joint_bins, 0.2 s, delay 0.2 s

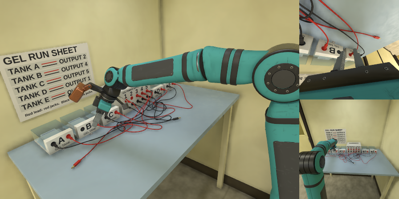R joints 6 8 95 26 54 -54, 830 6 106, 44 32 -84, -60 80 -1, 26. Camera 258 506 505, 46 -80 -40, -88 -47 -7

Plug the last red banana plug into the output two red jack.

120 136 120 130 151 89 59
